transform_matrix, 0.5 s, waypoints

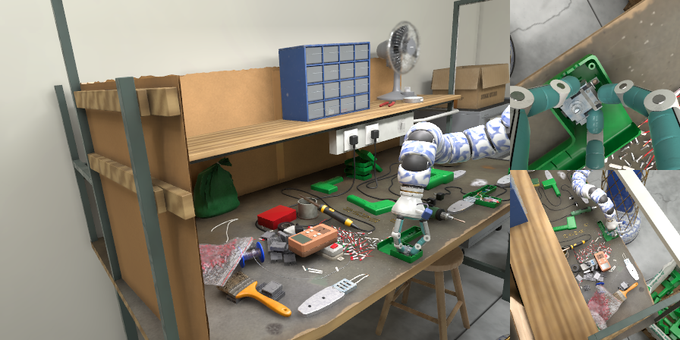R 575 113 27, 16 27 -95, 96 -28 8, 24, tips 0 -25 147, 10 6 142, -20 12 145. Camera 796 1071 555, 19 -94 -27, -98 -17 -9
matrix: 0.243 0.957 0.156 0.575 0.922 -0.278 0.271 0.113 0.303 0.078 -0.950 0.027; gripper: 0.024; thumb: 0.000 -0.025 0.147; index: 0.010 0.006 0.142; middle: -0.020 0.012 0.145

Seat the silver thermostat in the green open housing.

matrix: 0.183 0.974 0.136 0.566 0.935 -0.216 0.283 0.116 0.305 0.076 -0.949 0.027; gripper: 0.008; thumb: 0.001 -0.015 0.143; index: 0.009 0.005 0.142; middle: -0.013 0.001 0.142
